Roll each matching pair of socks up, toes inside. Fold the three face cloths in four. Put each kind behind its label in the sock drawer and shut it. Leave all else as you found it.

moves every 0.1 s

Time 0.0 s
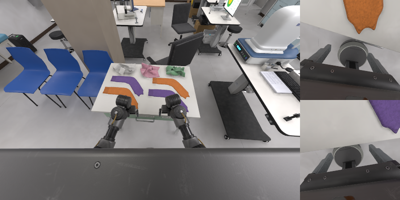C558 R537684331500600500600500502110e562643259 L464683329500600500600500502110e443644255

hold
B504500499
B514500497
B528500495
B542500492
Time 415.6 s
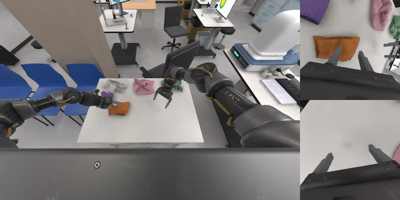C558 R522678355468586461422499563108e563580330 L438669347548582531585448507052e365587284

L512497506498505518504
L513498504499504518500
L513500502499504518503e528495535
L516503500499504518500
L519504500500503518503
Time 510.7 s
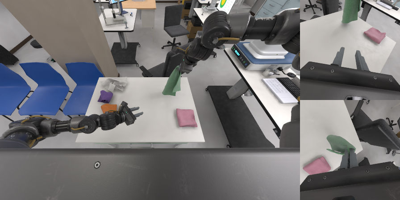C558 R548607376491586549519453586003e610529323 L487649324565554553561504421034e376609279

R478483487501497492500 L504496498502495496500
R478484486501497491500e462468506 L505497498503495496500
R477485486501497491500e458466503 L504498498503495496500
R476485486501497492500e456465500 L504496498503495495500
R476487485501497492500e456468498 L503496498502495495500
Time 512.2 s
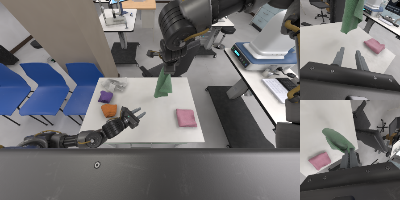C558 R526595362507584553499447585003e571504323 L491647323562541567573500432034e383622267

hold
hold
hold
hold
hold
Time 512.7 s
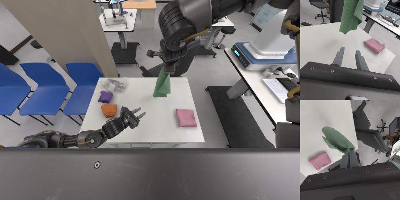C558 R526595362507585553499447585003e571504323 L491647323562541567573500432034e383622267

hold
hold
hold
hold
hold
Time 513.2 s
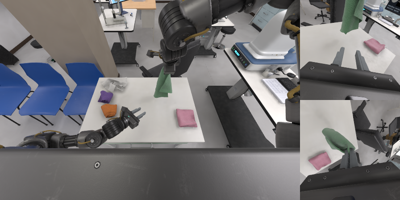C558 R526595362507585553499447585003e572504323 L491647323562541567573500432034e383622267

hold
hold
hold
hold
hold
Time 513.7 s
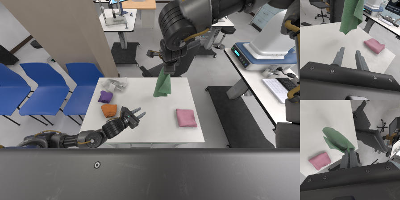C558 R526595362507585553499447585003e572504323 L491647323562541567573500432034e383622267

hold
hold
hold
hold
hold
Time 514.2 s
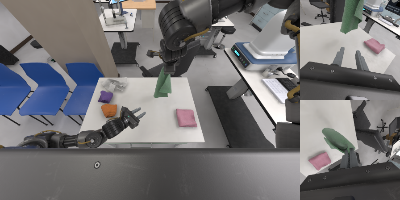C558 R526595362507584553499447585003e572504323 L491647323562541567573500432034e383622267

hold
hold
hold
hold
hold
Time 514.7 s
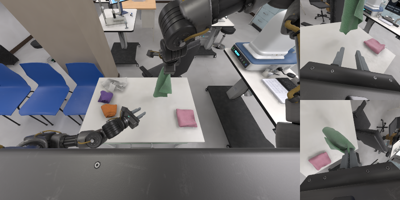C558 R526595362507584553499447585003e572504323 L491647323562541567573500432034e383622267

hold
hold
hold
hold
hold
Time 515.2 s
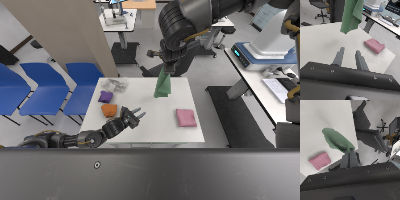C558 R526595362507584553499447585003e572504323 L491647323562541567573500432034e383622267

hold
hold
hold
hold
hold
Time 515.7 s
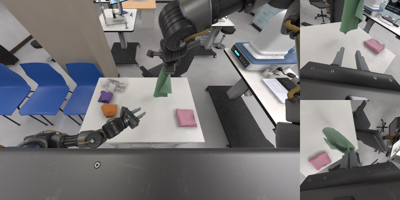C558 R526595362507584553499447585003e572504323 L491647323562541567573500432034e383622267

hold
hold
hold
hold
hold
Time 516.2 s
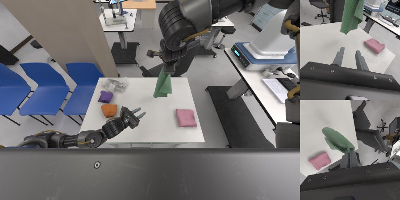C558 R526595362507584553499447585003e572504323 L491647323562541567573500432034e383622267

hold
hold
hold
hold
hold
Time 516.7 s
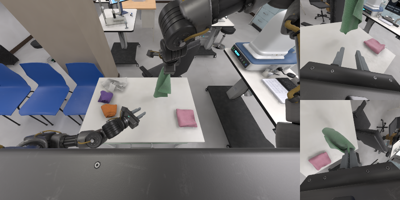C558 R526595362507584553499447585003e572504323 L491647323562541567573500432034e383622267

hold
hold
hold
hold
hold
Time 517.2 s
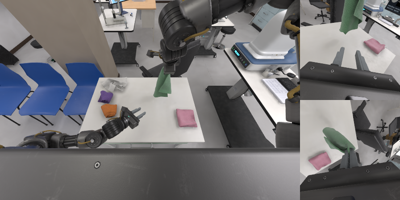C558 R526595362507584553499447585003e572504323 L491647323562541567573500432034e383622267

hold
hold
hold
hold
hold
hold
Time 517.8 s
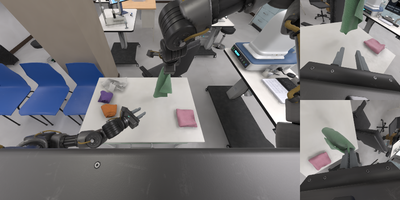C558 R526595362507584553499447585003e572504323 L491647323562541567573500432034e383622267

L501499502501502497500
L502499504501504494500
L504498507502506490500
L505497510502508488500
L507496512502510486500
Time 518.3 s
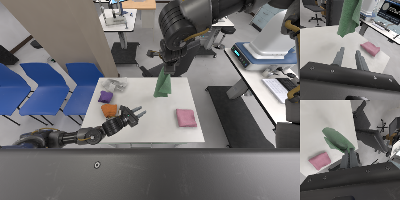C558 R526595362507585553499447585003e572504323 L493646326571531563567493426034e380618269

L509496513501510486500
L510496513501510486500
L511494514501510485497
L511494515502510485500
L512494516502510486500
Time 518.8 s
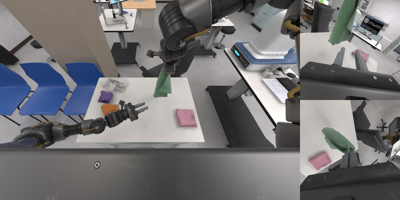C558 R526595362507584553499447585003e572504323 L497644333586510549550481416031e382616276

L513495516502510486500
L515493518502509486500
L518492518501509486500
L520490519501509485500
L521490520502510486500
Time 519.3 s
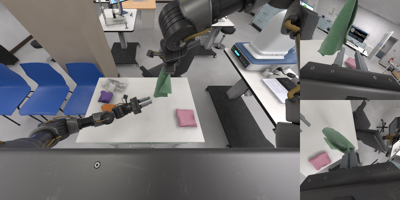C558 R526595362507584553499447585003e572504323 L505640342593486534530473408031e393620283

L522490521502509486500
L519491518501508489500
L515494513501505492500
L508496508501503496500
L503499502500501498500
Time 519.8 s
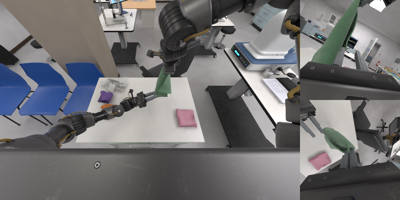C558 R526595362507585553499447585003e571504323 L513637349592469523514472405031e408623290

hold
hold
hold
hold
hold
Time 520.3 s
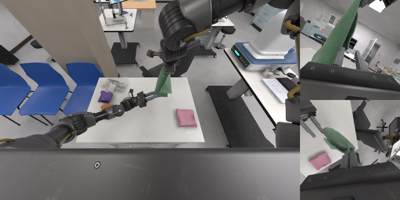C558 R526595362507585553499447585003e572504323 L513636350592469523514472405031e408624290

hold
hold
hold
hold
hold
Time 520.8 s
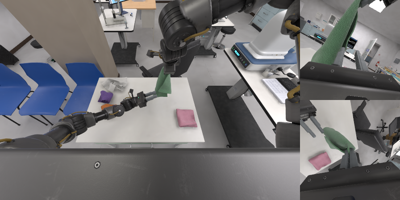C558 R526595362507585553499447585003e572504323 L513636350592469523514472405031e408624290

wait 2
L502499503
L505498505
L508496507
L511495507
L513495507
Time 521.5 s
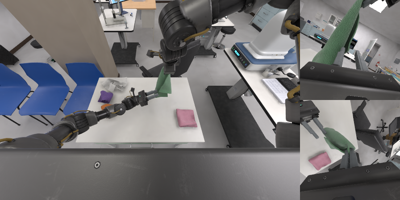C558 R526595362507585553499447585003e572504323 L516635352592469523514472405031e411623292

L514495505
L514495504e510497507
L515494503e510497507
L512496502e508499505
L510497501e506500503
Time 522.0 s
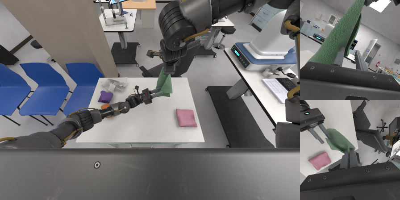C558 R526595362507585553499447585003e572504323 L523633354592469523514472405031e416623295

Le503500501
hold
hold
hold
hold
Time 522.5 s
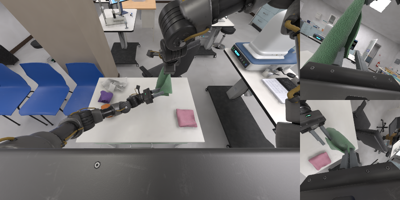C558 R526595362507585553499447585003e572504323 L524633354592469523514472405031e417623296

L500500500499500500500
hold
hold
hold
hold
